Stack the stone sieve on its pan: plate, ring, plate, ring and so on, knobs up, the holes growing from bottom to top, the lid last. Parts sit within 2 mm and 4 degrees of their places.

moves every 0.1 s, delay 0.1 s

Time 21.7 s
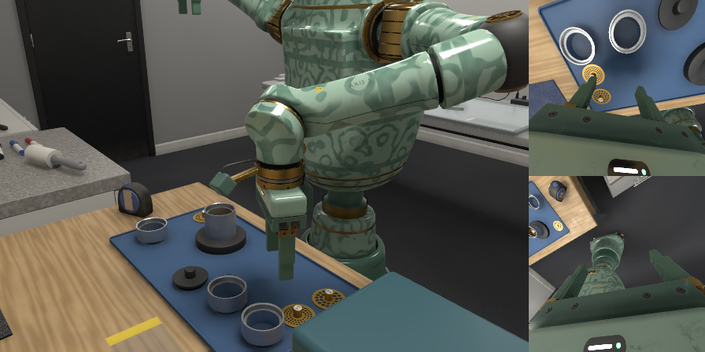C522 R454506537500600500458500591110e455476606 L505592388500600501478499597070e573515387

L517508474499493500500
L508504488
hold
L500499500
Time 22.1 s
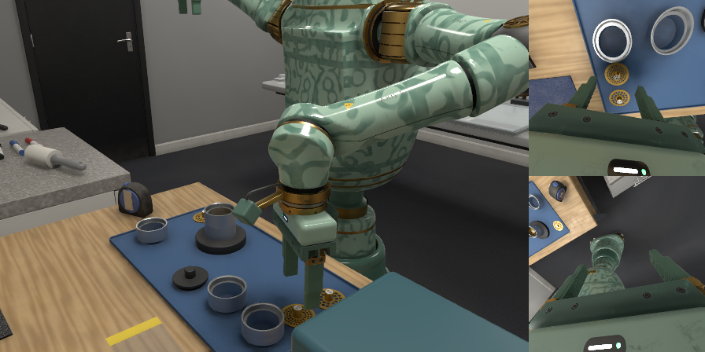C522 R454506537500600500458500591110e455476606 L510595379500600500470500595070e579516388

hold
L500506500500500500460
L498518499500500500460
L498525499500500500473
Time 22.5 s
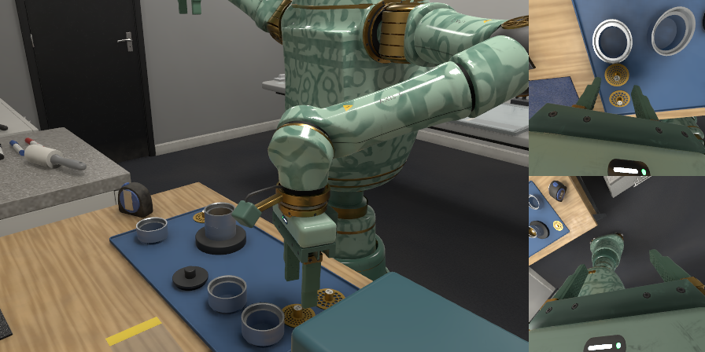C522 R454506537500600500458500591110e455476606 L510596379500600500470500595040e578516388

L499521499e491503499
L500513500e493500499
hold
hold
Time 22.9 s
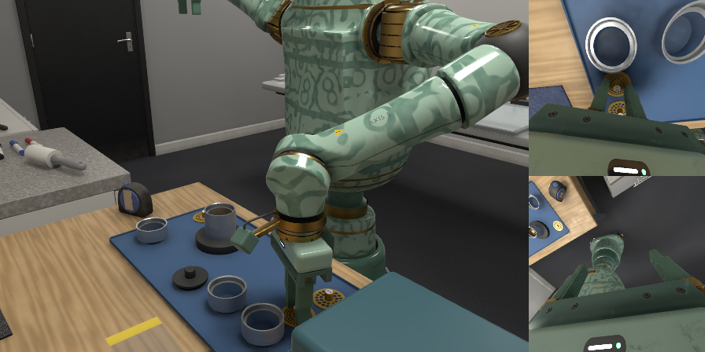C522 R454506537500600500458500591110e455476606 L510605379500600500470500595028e574517387

hold
hold
L501500500500500500472
hold
hold
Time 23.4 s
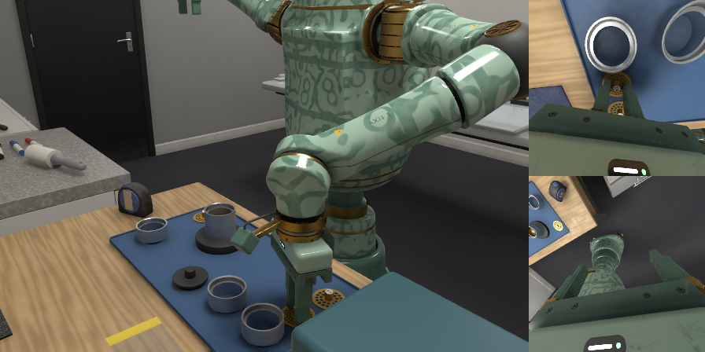C522 R454506537500600500458500591110e456476606 L510604379500600500470500595012e574517387

hold
L500494500
L500483500
L496475507
L488472520
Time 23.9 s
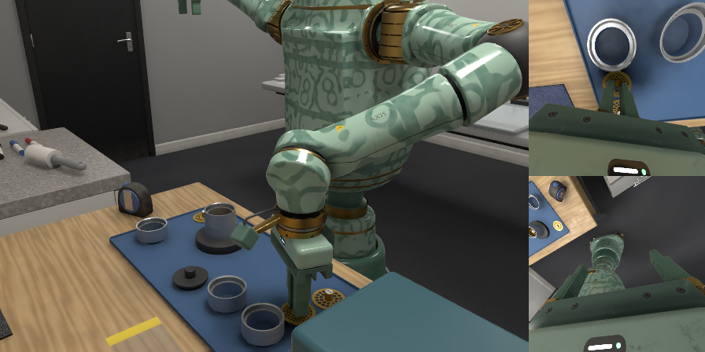C522 R453506537500600500458500591110e455476606 L510602379500600500470500595012e576517388

L480474532
L475477541
L472480545
L472483546
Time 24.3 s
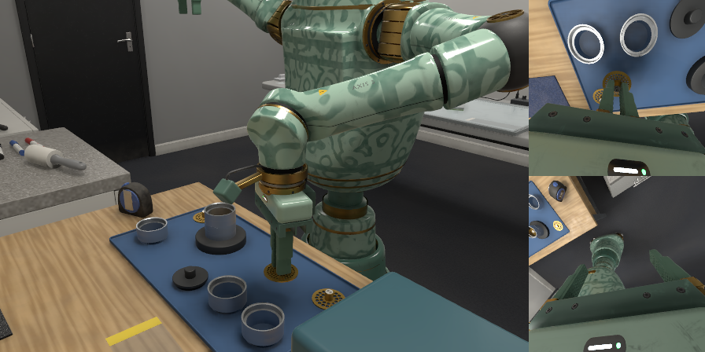C522 R454506537500600500458500591110e456476606 L503591391500600500470500595012e572514387

L472486547
L471489547e459489504
L471492547
L471494548
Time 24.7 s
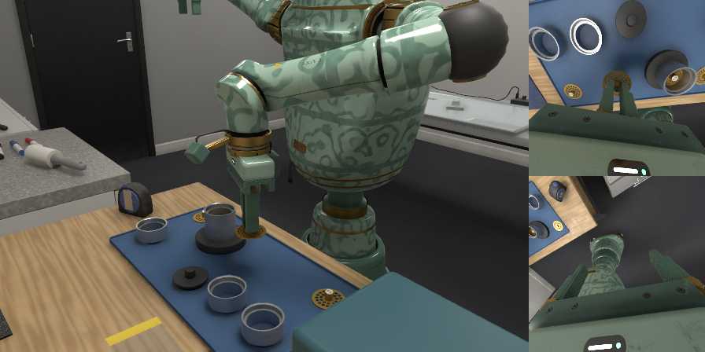C522 R454506537500600500458500591110e455476606 L491585410500600500470500595012e557511388

L473497546
L475500540
L482501529
L492500514
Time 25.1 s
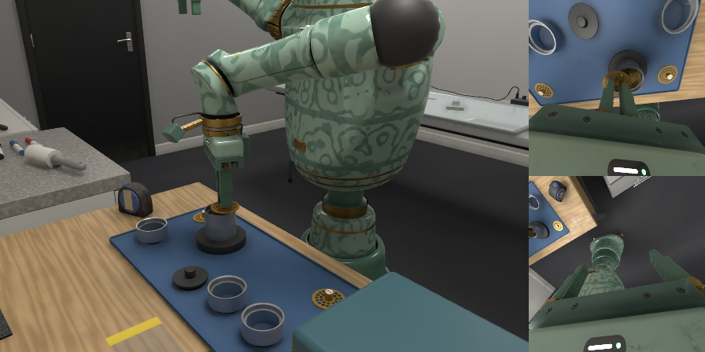C522 R453506537500600500458500591110e455476606 L480584429501600500470500595012e539508393

L499499503500500501500
hold
hold
L500501500
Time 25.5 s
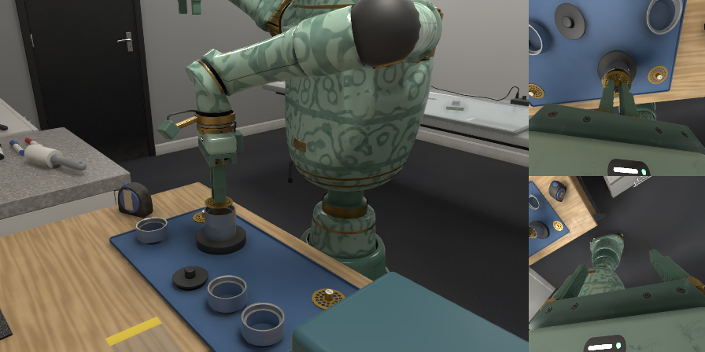C522 R454506537500600500458500591110e455476606 L478584433500600500470500595012e536508394

L501503500
L502505500
L502506500
L501506500
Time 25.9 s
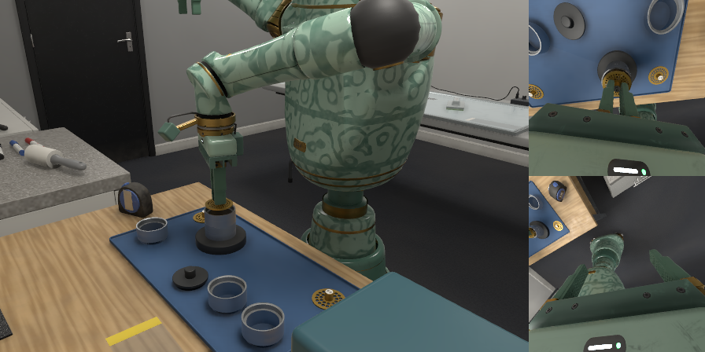C522 R454506537500600500458500591110e455476606 L478585433500600500470500595012e536509394

L500505500
L500505500
L501505500
L501506500
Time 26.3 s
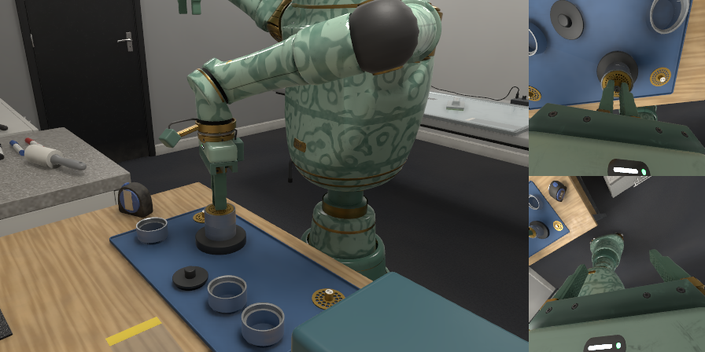C522 R453506537500600500458500591110e455476606 L478588432500600500470500595012e535510394

L501505500
L500502500
hold
hold
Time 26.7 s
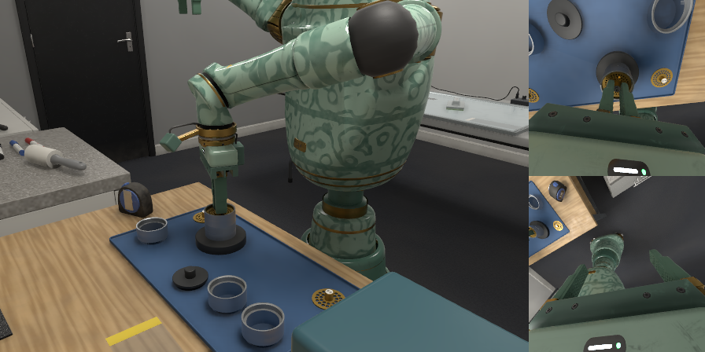C522 R454506537500600500458500591110e455476606 L478589432500600500470500595012e535511394

L500500500
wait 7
L500500500500500500512
hold
hold
hold
hold
hold
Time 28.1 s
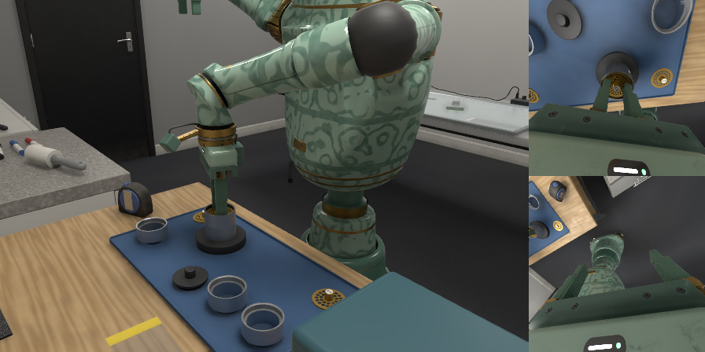C522 R454506537500600500458500591110e455476606 L478589432500600500470500595024e535511394

L501497500
L501490500
L501483498
L503485484500504500500
L505491468500509500500
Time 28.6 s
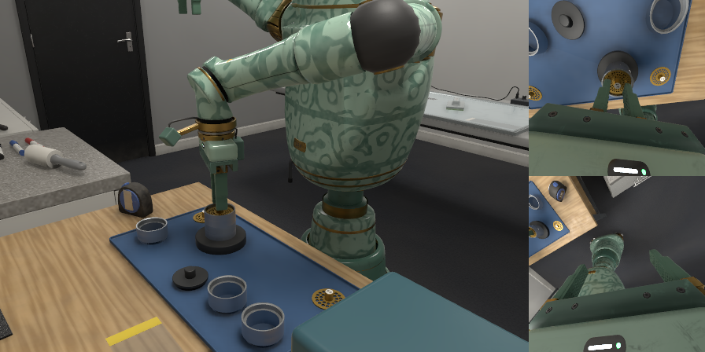C522 R454506537500600500458500591110e455476606 L478586432500600500470500595024e536509394

L507499457500511500500
L508504453500511500500
L508508452500510499500
L508509452500510500500
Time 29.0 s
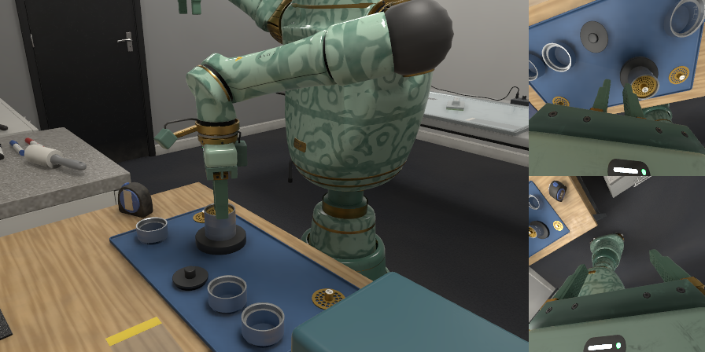C522 R454506537500600500458500591110e455476606 L480584416500600500484500599024e546511390

L508511452499511500500
L508512453499511500500
L507512458499511500500
L506511465500510500500
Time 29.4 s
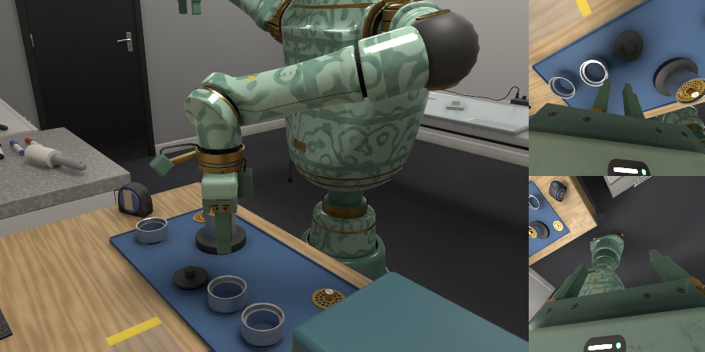C522 R454506537500600500458500591110e455476606 L483589396500600500499500600024e553515389

L503506480500506500500
L501502493
hold
hold
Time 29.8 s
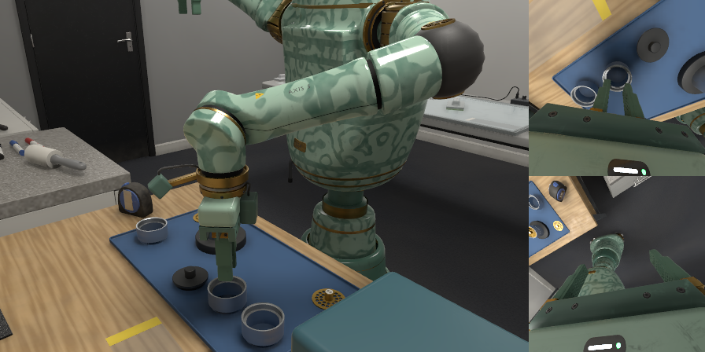C522 R454506537500600500458500591110e455476606 L484592386500600501509499600024e554517388

hold
hold
L500501500499500500540
L499504500499500500540
L499507501500500500540
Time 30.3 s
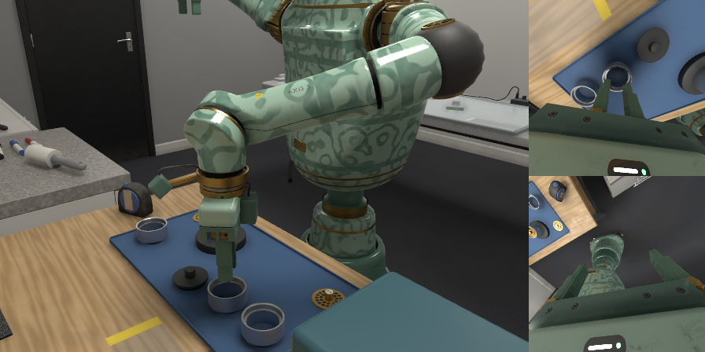C522 R454506537500600500458500591110e455476606 L484592386500600500509500600029e554517388

L500508500500500500514
L500508500
L500509500
L500516501
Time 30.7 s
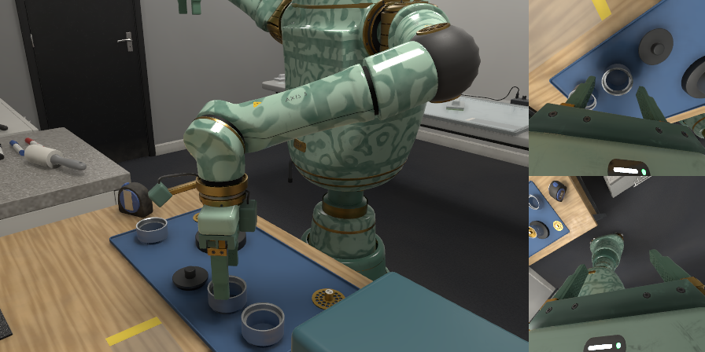C522 R454506537500600500458500591110e455476606 L484596386500600500509500600074e553518389

L500521500
L501516500
hold
hold
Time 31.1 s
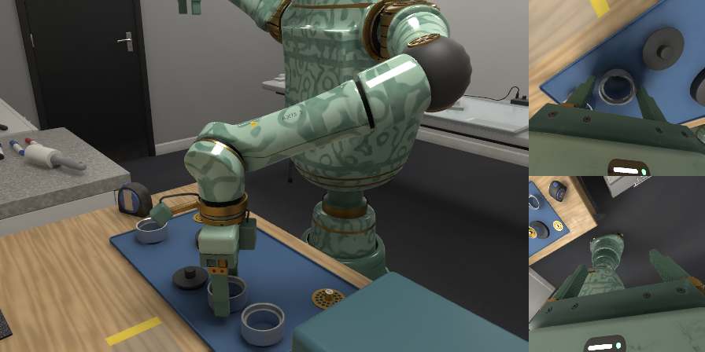C522 R453506537500600500458500591110e455476606 L484603386500600500508500600074e551521389

hold
L500500500500500500460
L500500500500500500460
L500500501500500500460
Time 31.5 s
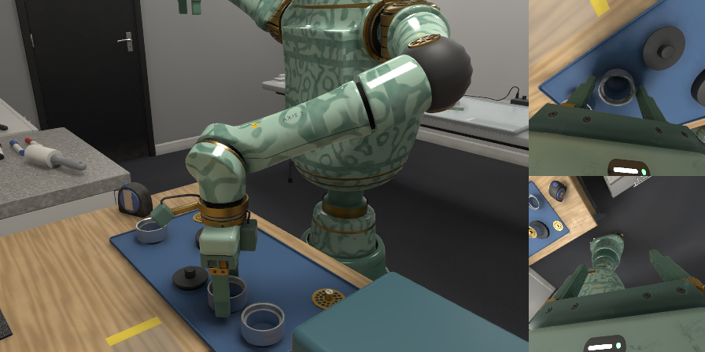C522 R454506537500600500458500591110e455476606 L484603386500600500509500600059e552521389

L500500500500500500490
L500498501500500500490
L500489500500500501490e502492499
L500479502
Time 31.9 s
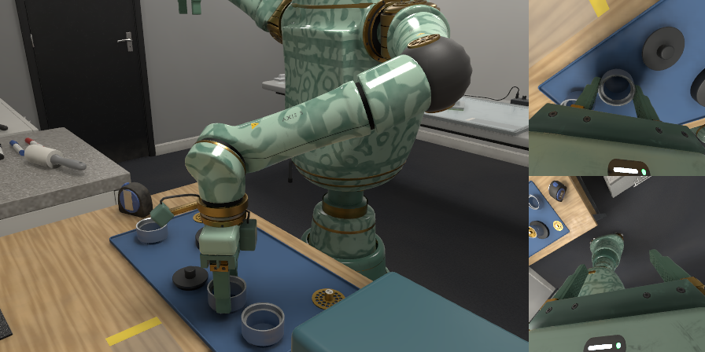C522 R454506537500600500458500591110e455476606 L484602386500600500509500600057e551521389

L498472514
L496472529
L494473540
L493475546
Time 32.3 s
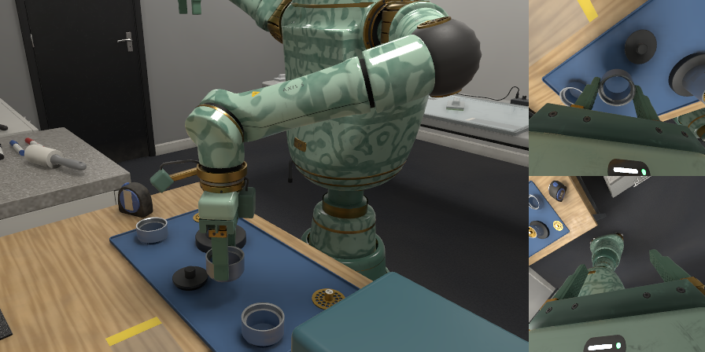C522 R454506537500600500458500591110e455475606 L483592394499600499508501600057e553516389

L493478549
L493480550
L492484552
L492488551e474487508
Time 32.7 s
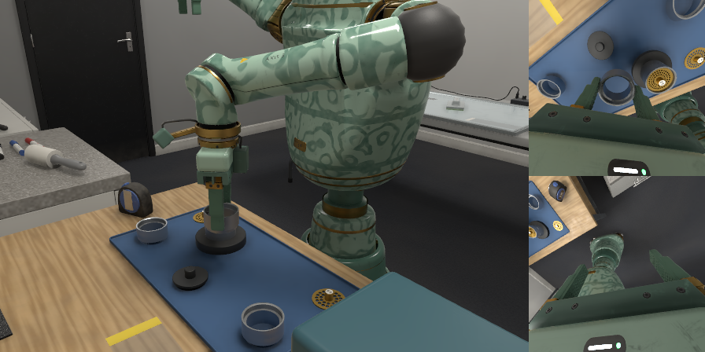C522 R454506537500600500458500591110e455475606 L480583414499600499508501600057e548512390

L493496546e474492509
L494502538
L497504523
hold
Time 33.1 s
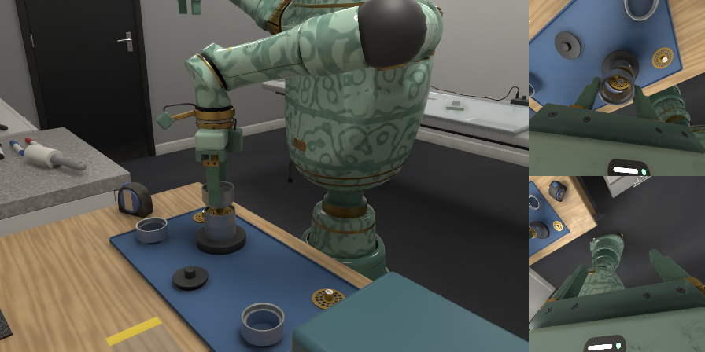C522 R453506537500600500458500591110e455475606 L478582432500600499509501600057e538509393

hold
hold
hold
L500502500
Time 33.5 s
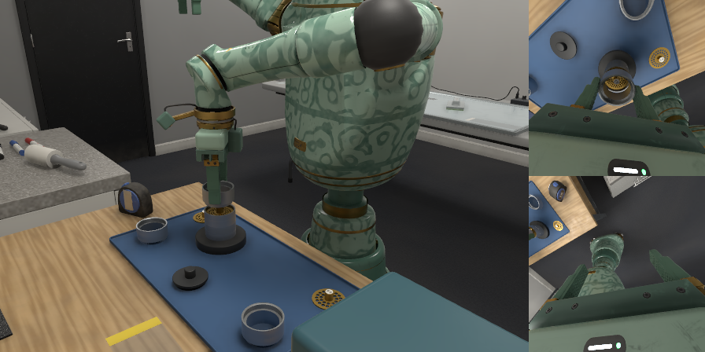C522 R454506537500600500458500591110e455475606 L478582433500600500509500600057e536509394

L501504500
L501505500
L501505500
L501506500
